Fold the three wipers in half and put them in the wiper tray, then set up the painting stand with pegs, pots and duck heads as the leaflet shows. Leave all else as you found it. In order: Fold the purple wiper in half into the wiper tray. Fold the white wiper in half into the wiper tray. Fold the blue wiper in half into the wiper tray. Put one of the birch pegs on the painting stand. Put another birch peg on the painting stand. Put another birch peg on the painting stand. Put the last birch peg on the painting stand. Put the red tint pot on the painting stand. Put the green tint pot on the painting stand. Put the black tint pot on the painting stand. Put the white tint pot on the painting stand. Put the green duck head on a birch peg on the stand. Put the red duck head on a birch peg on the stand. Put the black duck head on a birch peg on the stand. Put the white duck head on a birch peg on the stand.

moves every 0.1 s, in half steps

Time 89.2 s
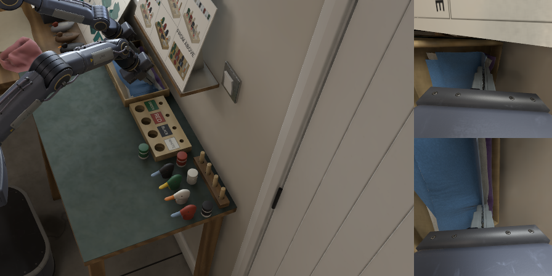C550 R488836587552582524574443535002e418759511 L469835626552582524574443535002e370754591

R500492498 L500492498
R500490498500500500516 L500490498500500500513
R502488500500498500500 L502486498
R504484500 L504484500
R506480501 L506482501
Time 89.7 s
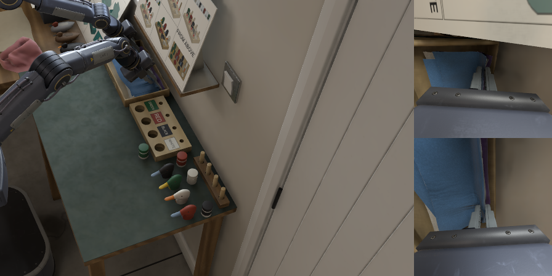C550 R488833587552582525574442535016e419758510 L470833626552582524574443535007e370754591

R506478503 L506478503
R506476503 L506476503
R508474501 L506474503
R506478501 L506478501
R504486500 L504486498
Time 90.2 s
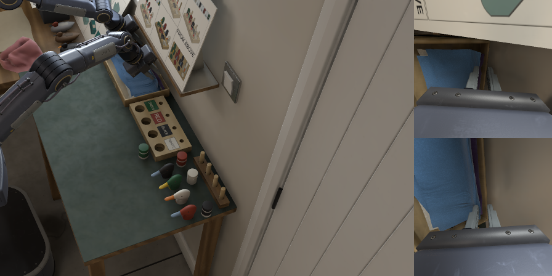C550 R490828588552582525574442535018e419758510 L472827627552582524574443535018e370754591

R500492500 L502492498
L500496498
hold
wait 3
R498498496
hold
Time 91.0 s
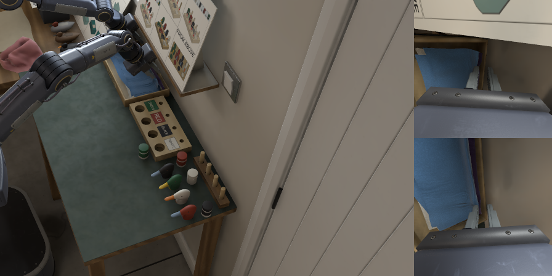C550 R491827588552582525574442535018e419758510 L473826627552582524574443535018e370754590

hold
hold
R495494493500502500500 L492494497
R489490489 L487490493
R478480480502502500500 L475482487500500502500
R471474471504504502500 L466474480
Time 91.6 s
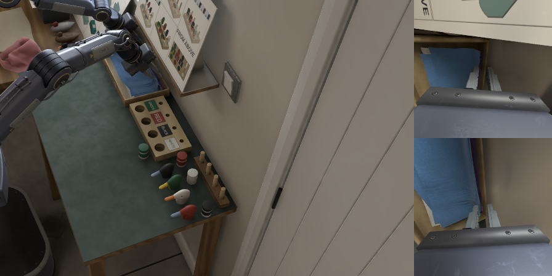C550 R489825586552582524574442534018e418754508 L470825626551582524575443535018e368751590

R468470460504506504500 L456470475498500504500
R471470453504510504500 L451470473497500506500
R480474447508514505500 L450476475495500508500
R488478442511516505500 L450480475495500508500
R501486436513520505500 L452486475495500510500
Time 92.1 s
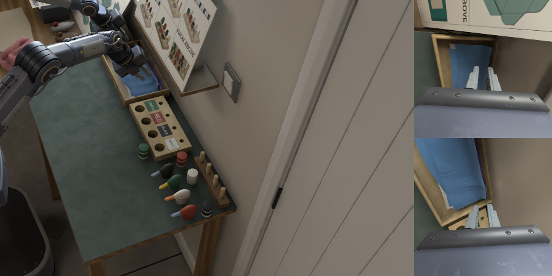C550 R483819574552582524579443523018e414740498 L458818620547585522577448536018e359740588

R509490433515524506505 L452488475495500511500
R514492429517526506500 L454490475495500511500
R514492429517526506500 L454492475495500511500
R516494429517526506500 L454492475495500511500
R518494428519526506500 L452492475495500511500
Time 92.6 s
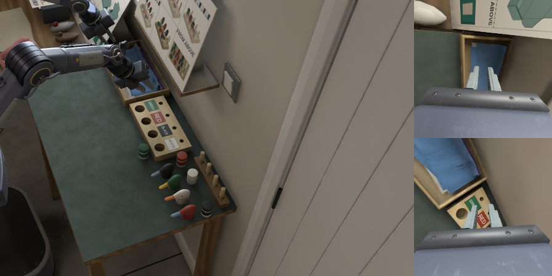C550 R486817556553581525584446495023e412732487 L446816614539590518582457539018e352734587

R518494428519526506500 L452492475495500511500
R516494427517526506505 L454490475495500511500
R516494427517526506500 L452490475495500511500
R518494429519526506500 L452492475495500511500
R521496432519526506500 L454494475495500511500
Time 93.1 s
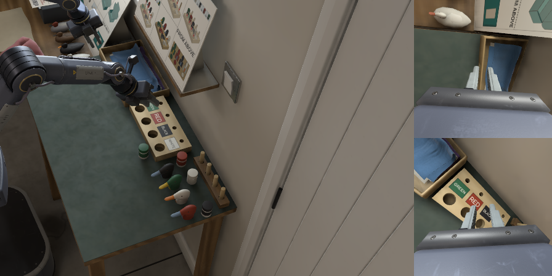C550 R491815538555579526582454467028e411727476 L434814608529595514586468540018e345729585

R525498432517526506500 L454494475495500510500
R533502435517526506500 L454494475495500510500
R539506438519526506504 L454496475495500510500
R547510441519526508500 L454498475497500510500
R550510447519526508500 L456498475497500508500
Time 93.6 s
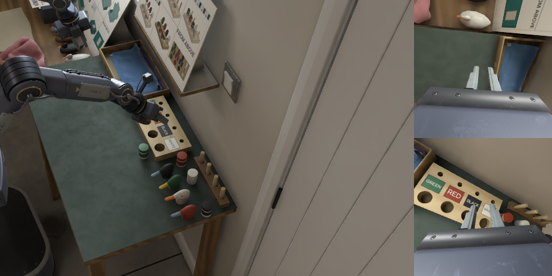C550 R500817521556578527574467441032e414727468 L422814601521597510588477541018e339725583

R554512448519526506500 L456498475497500508500
R556512450519526506500 L454500475495500508500
R556514448519526506500 L454498475495500508500
R556514448519524508500 L454498475495500508500
R554514449519524506500 L456498475497500508500
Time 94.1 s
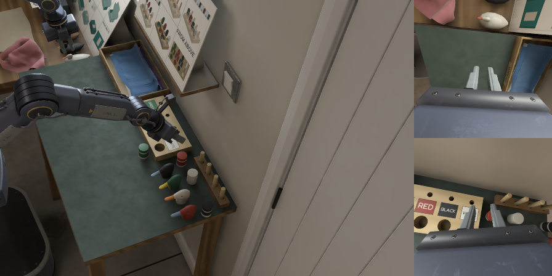C550 R515821508557577527559484421032e423734460 L411813595515599507589484542018e332721581

R556514448519526506500 L456500475497500508500
R549512453517524506500 L460500478497500508500
R543508458515520506506 L466498480497500506500
R529506473512512503500 L475498485498500504500
R518504484508508501500 L483500490498500504500
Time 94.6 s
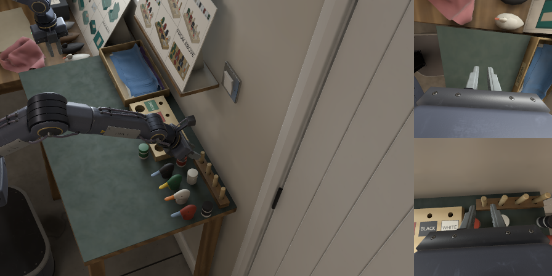C550 R528824497558577527544499410032e430741454 L402813590509599504590490542018e327719579

R505500492502504500500
R500496498 L496498500
hold
hold
hold
L498500500
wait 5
R498498502
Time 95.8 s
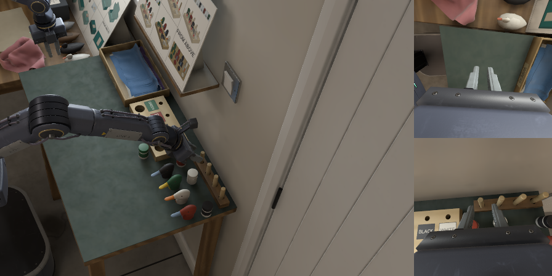C550 R529824496559576527542500409038e430742454 L401813589508600504590491543018e327719579

hold
L498500502
hold
hold
R500500500
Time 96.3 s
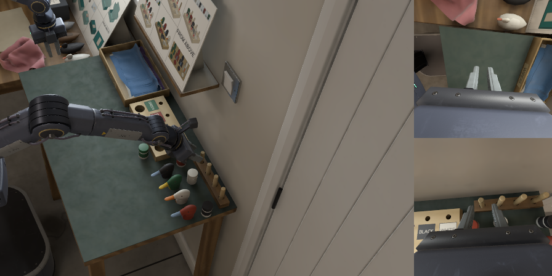C550 R529824496559576527542500409038e430742454 L401814590508600504590491543018e327719579

R502504502
R508508505
R511512507
R515518510
R517520510
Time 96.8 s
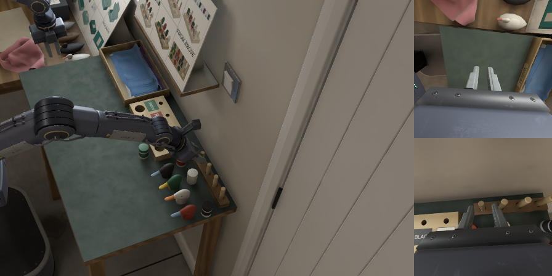C550 R532828498558576527542500409038e433745456 L401814590508600504590491543018e327719579

R517520510
R513514507500500500492
R509510507
R506504505
hold
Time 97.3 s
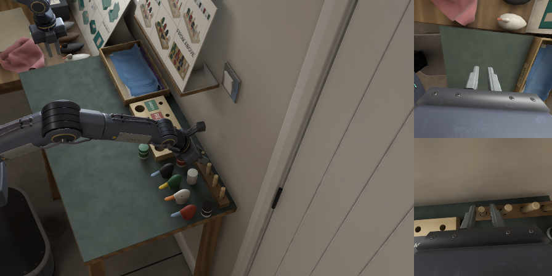C550 R535831500558577527542500409030e436750458 L401814590508600504590491543018e327719579

hold
hold
hold
hold
R498498500500500500470
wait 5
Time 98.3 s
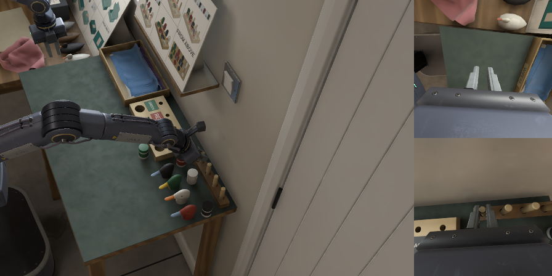C550 R535831500558577527542500409012e436750458 L401814590508600504590491543018e327719579

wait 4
R498494500
R498490500
R498482500
R498476500
R496470502
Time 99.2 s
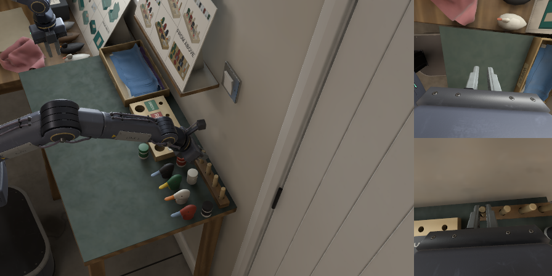C550 R535828500558577527542500409012e435749457 L401814590508600504590491543018e327719579

R493468507
R484472520
R474476535
R464482556
R456488568
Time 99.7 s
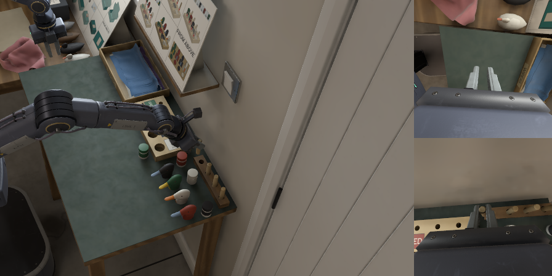C550 R530822507558577527542500409012e432743462 L401814589508600504590491543018e327719579

R452492575
R451494577
R449496579
R449498579
R454498575
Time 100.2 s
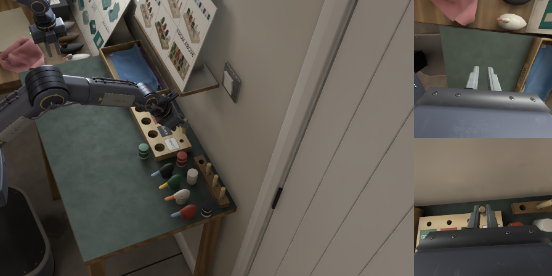C550 R518821527558577527542500409012e424738476 L401814590508600504590491543018e327719579

R453500577 L498498498
R451500579
R451498579
R454500575
R456500572
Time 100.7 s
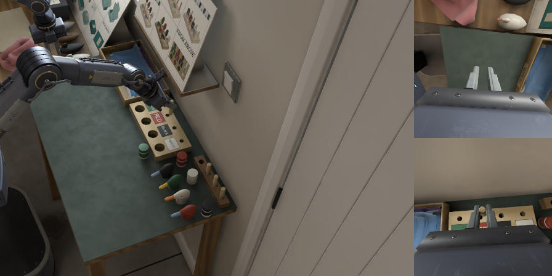C550 R506822548558577527542500409012e416738492 L401814589508600504590491543018e327719579

R461502562
R468506553
R478508538
R485508527
R491506513
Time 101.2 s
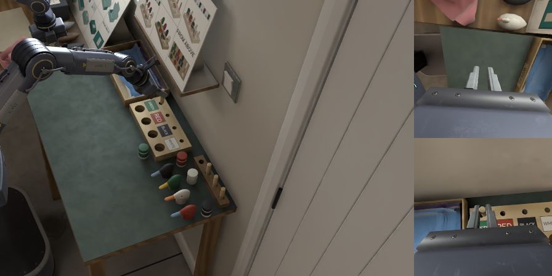C550 R499823560558577527542500409012e411740501 L401814590508600504590491543018e327719579

R493502507
R496500504
hold
hold
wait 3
R500498496
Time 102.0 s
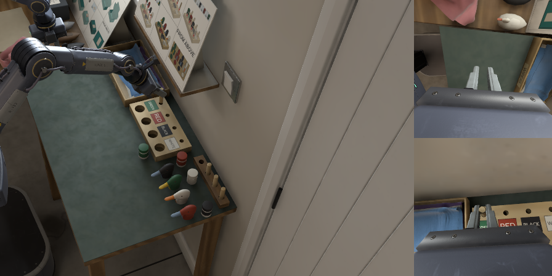C550 R498824562558577527542500409012e411741502 L401814590508600504590491543018e327719579

hold
hold
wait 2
R498500500
R498502500
R498504500502498500500
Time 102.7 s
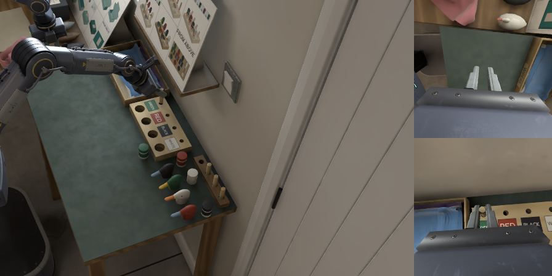C550 R499825562558577527542500409012e411741502 L401814590508600504590491543018e327719579

R498504500
R498506500
R498508500
R498510498
R498510498
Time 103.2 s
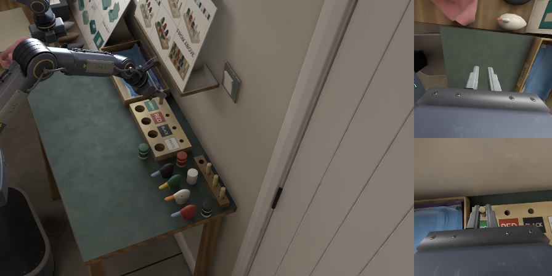C550 R498826562558576528543501410012e412742502 L401814589508600504590491543018e327719579

R500514498
R500500498500500500500
hold
R500496500
hold
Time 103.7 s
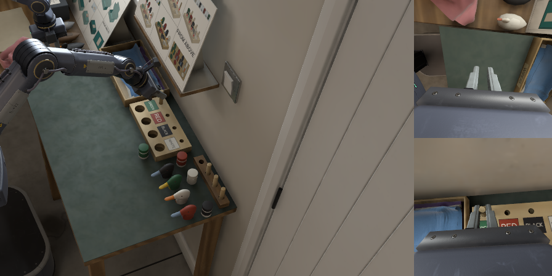C550 R498826562558577528543501410012e412742502 L401814590508600504590491543018e327719579

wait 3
R500498498
hold
R500500498
R500502498
R500504498
R500506498
R500508498
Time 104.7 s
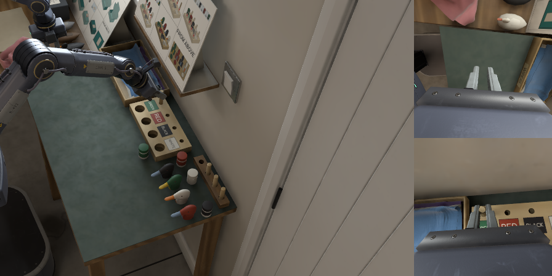C550 R498827562558576528543501410012e412742503 L401814590508600504590491543018e327719579

R500508498
R500508498
R500508498
R500508498
R498508498
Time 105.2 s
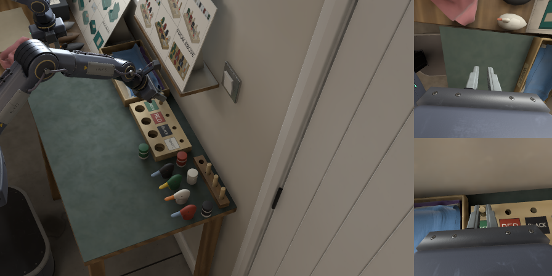C550 R499830562558576528543501410012e412743504 L401814590508600504590491543018e327719579

R498508498
R500508498
R500504498498500500500
R500506498
R500508498
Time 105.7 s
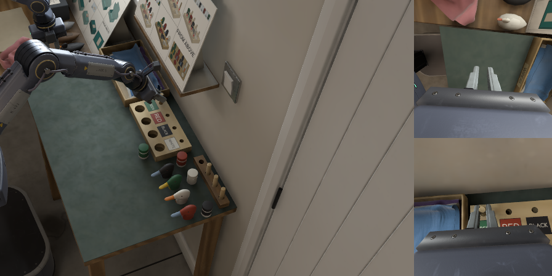C550 R498831562558576528543500410012e412744504 L401814590508600504590491543018e327719579

R500510498
hold
R500500498
hold
hold
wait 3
